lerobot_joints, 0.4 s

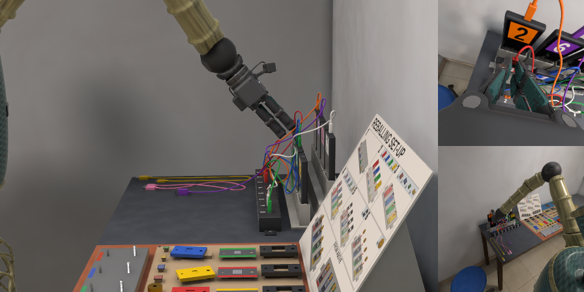R joints 142 17 14 111 -111 -30 111, 844 -256 154, 63 -18 -76, -28 -96 0, 10. Torso joints 564. Base. Camera 284 -1889 521, 23 94 -23, 97 -24 -3
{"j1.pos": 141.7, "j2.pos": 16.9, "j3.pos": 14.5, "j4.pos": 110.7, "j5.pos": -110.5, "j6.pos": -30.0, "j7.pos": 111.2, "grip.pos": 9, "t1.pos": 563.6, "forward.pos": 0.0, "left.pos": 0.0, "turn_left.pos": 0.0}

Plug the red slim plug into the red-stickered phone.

{"j1.pos": 141.6, "j2.pos": 16.9, "j3.pos": 14.4, "j4.pos": 110.6, "j5.pos": -110.3, "j6.pos": -29.9, "j7.pos": 110.9, "grip.pos": 19, "t1.pos": 563.8, "forward.pos": 0.1, "left.pos": 0.0, "turn_left.pos": 0.0}
